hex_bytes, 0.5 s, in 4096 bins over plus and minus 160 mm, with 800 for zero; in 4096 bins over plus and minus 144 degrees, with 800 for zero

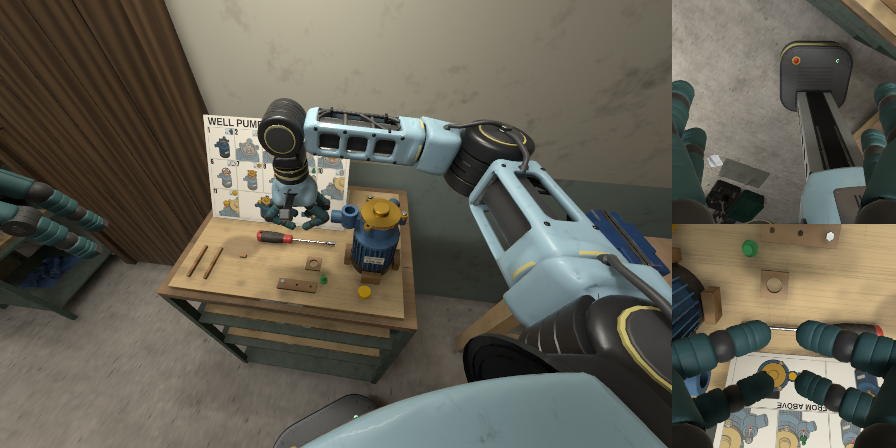R -76 401 349, 1 100 0, -100 1 4, 13, tips 19 -15 110, 19 14 109, -19 14 109, -19 -14 109. L -305 186 123, 0 100 0, 91 0 41, 112, tips 19 66 131, 19 -66 131, -19 -66 131, -19 66 131. Base. Head -24 49. Camera 1392, 0 75 66, 100 0 0

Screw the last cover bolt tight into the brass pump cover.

905AD1C0C8027FA5F1E268008008008008008008008008008008008007FF7FB801800800800000800800800800800800800800800800800800800800800800800
